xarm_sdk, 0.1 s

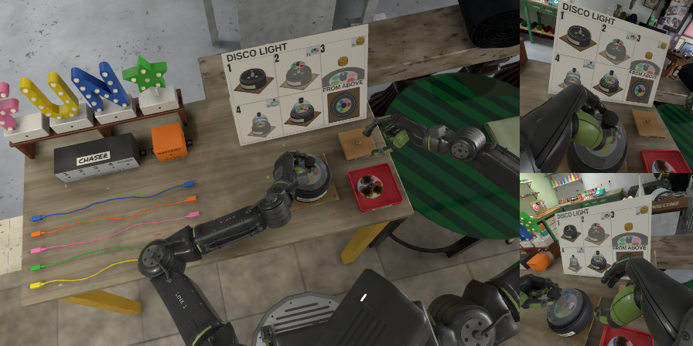R 504 -224 184, 1 77 -64, 100 -1 1, 42, tips 14 18 124, 23 75 125, 6 76 125, -10 40 66, -22 40 60. L 505 -56 130, 22 -76 -61, -97 -26 -3, 9, tips 18 -29 124, 16 -62 126, 6 -45 63, -10 -43 56, -22 -42 51. Base. Camera 81 135 1084, 41 -5 -91, -21 -98 -4
right.set_servo_cartesian([503.9, -223.7, 183.9, 178.7, -50.1, 90.6])
right.set_gripper_position(372)
right.move_thumb(14.3, 18.4, 123.8)
right.move_index(23.4, 75.2, 125.1)
right.move_middle(6.3, 75.6, 125.0)
right.move_ring(-9.8, 40.2, 65.9)
right.move_little(-21.6, 39.6, 59.6)
left.set_servo_cartesian([505.0, -56.2, 130.1, -177.6, -52.2, -76.8])
left.set_gripper_position(81)
left.move_thumb(17.5, -29.4, 123.9)
left.move_index(16.1, -62.2, 125.6)
left.move_middle(6.4, -44.9, 62.9)
left.move_ring(-10.1, -43.1, 55.8)
left.move_little(-22.0, -42.0, 51.0)
base.move(0.0, 0.0, 0.0)

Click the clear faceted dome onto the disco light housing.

right.set_servo_cartesian([504.4, -223.3, 183.9, 178.7, -50.0, 90.7])
right.set_gripper_position(376)
right.move_index(23.7, 75.2, 124.9)
right.move_ring(-9.8, 40.3, 65.5)
right.move_little(-21.2, 39.7, 59.2)
left.set_servo_cartesian([505.4, -55.3, 133.9, -178.2, -51.9, -76.2])
left.set_gripper_position(0)
left.move_thumb(17.0, -44.3, 119.5)
left.move_index(18.2, -45.0, 119.8)
left.move_middle(6.4, -44.9, 63.0)
left.move_ring(-10.2, -43.4, 55.5)
left.move_little(-21.6, -42.0, 51.2)
base.move(0.1, 0.1, 0.0)
